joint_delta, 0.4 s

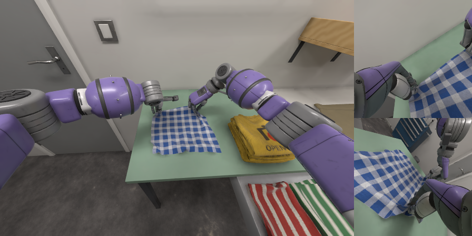R joints 101 21 -61 48 95 -76 -92, 653 -99 844, 27 2 -96, -25 97 -5, 0, tips 15 40 124, 22 52 126, 3 49 126, -13 47 121. L joints 111 28 -95 88 41 -71 82, 644 93 843, 7 2 -100, -98 -20 -7, 0, tips 17 -46 122, 23 -54 126, 6 -49 124, -13 -47 122. Torso joints 369. Base. Head 0 45. Camera 186 0 1251, 71 0 -71, 0 -100 0

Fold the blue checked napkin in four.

R489504508505487541484500t505534482i496476488m502489494r500500500 L477495485502378518564500t502473485i496521490m500509495r500500500 B500500500
